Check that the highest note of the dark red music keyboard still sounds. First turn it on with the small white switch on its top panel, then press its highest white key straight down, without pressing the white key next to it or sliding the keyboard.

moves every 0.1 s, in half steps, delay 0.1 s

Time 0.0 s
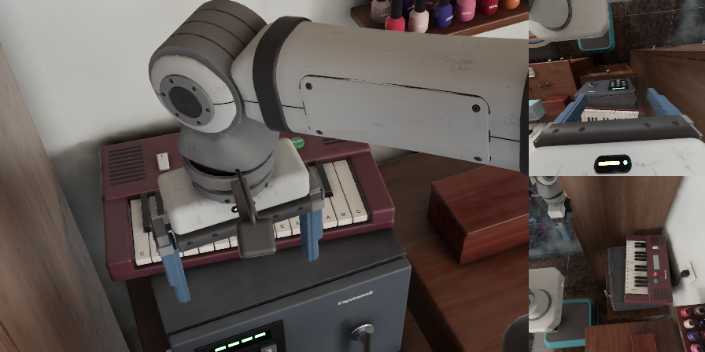C547 R487631342500600500406500467110e568564298

hold
R496500514
R490502536500502500500
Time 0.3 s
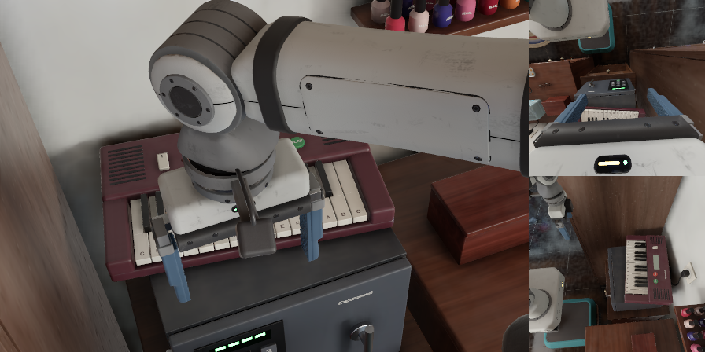C547 R487631342500600500406500467110e568564298

R484506567
R477510593500504500500
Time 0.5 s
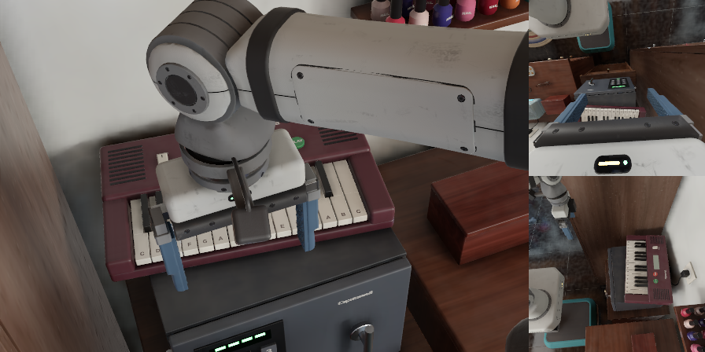C547 R486631347500600500405500468110e566564299

R473516607
R472522612500504500500
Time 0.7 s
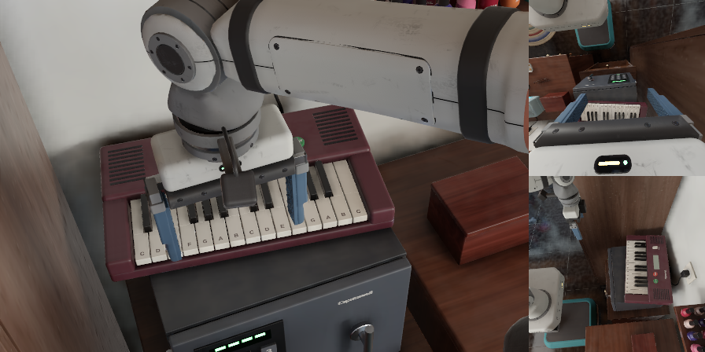C547 R483632357500600499405500469110e561564303

R474526611
R474530608503504500500
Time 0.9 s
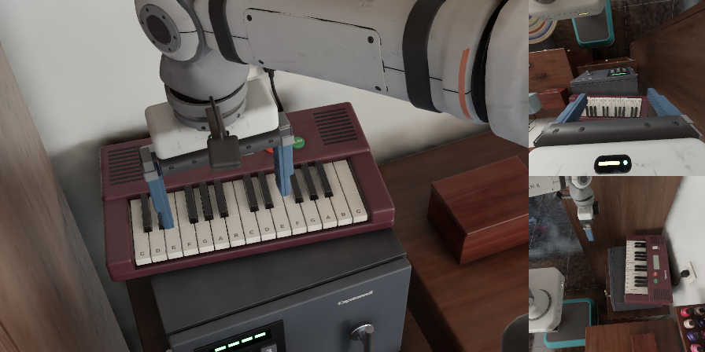C547 R480635371500600499405500470110e550566312

R473536607503504500500
R473540607503504500500
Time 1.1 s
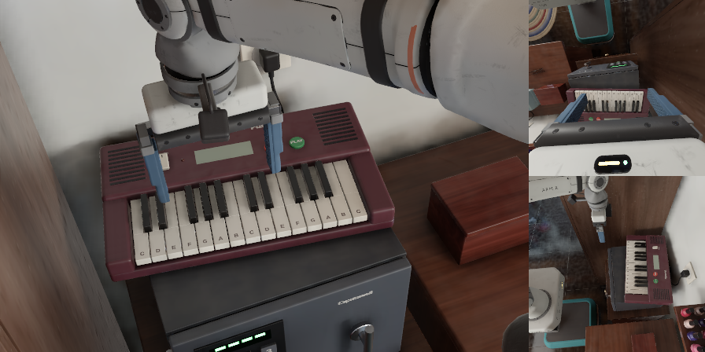C547 R478638379500600499404500471110e547567315

R474542605500504500500
R476546604501504502500
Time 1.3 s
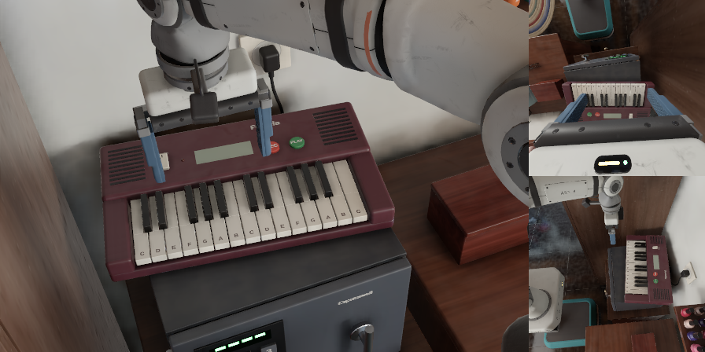C547 R475642390500600500404500472110e541569323

R475550603501504502500
R475552600503504500500
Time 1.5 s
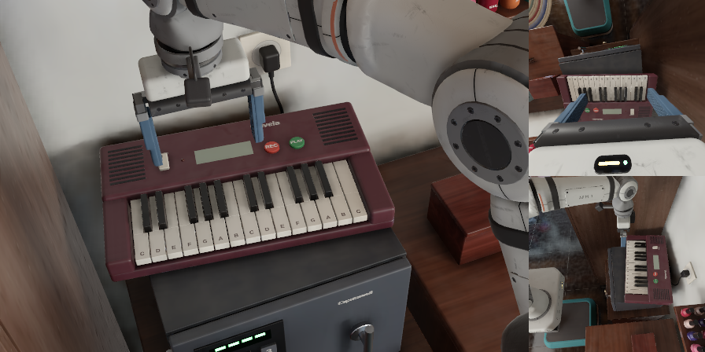C547 R473647400500600499403500474110e536573331

R474556598502504499500
R475560597503504500500
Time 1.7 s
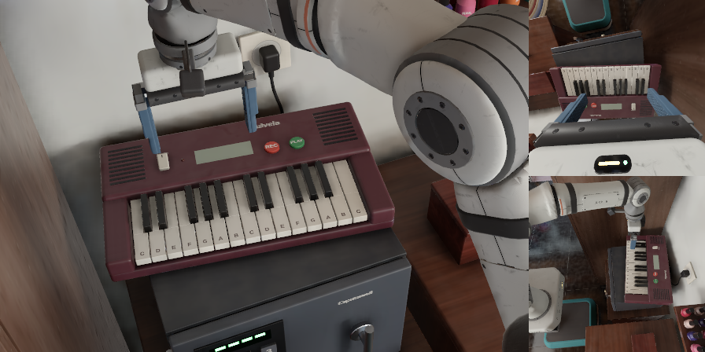C547 R470652410500600499403500475110e531578339

R476566594501504502500
R477568590501504502500
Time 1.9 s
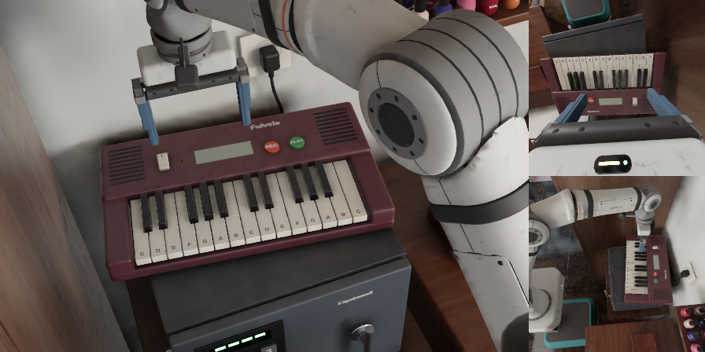C547 R467658420500600500403500477110e526584347

R477574586501504502500
R478578582503504500500
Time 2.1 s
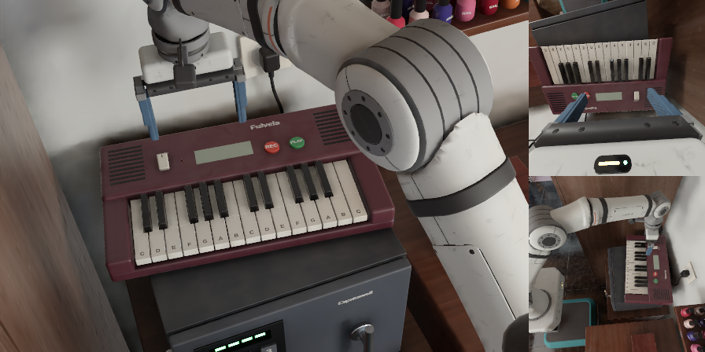C547 R465665429500600499402500478110e522591355

R482578571502504499500
R484572557500504500500
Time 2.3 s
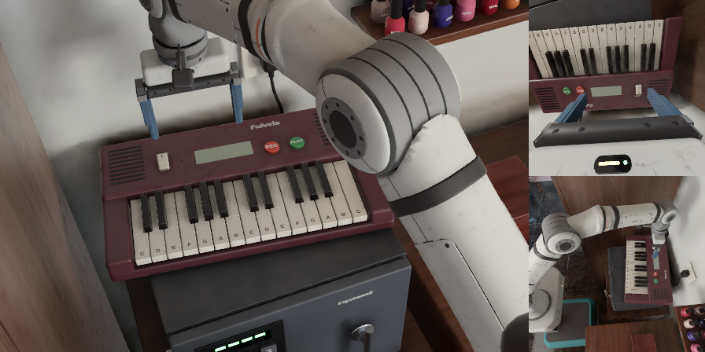C547 R463673437500600500402500479110e519599362

R487558541
R493542526501502502500
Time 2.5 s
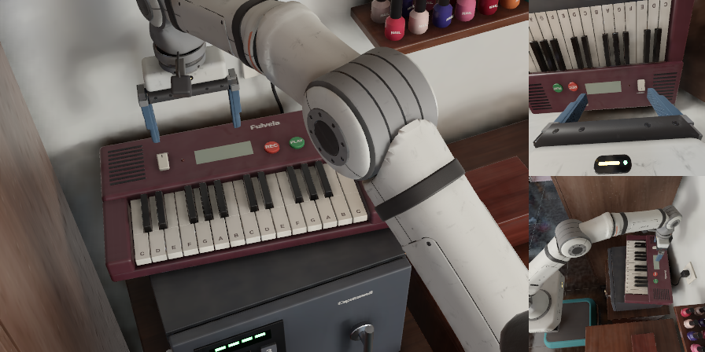C547 R462681442500600499402500481110e516606367

R496524514
R498510504
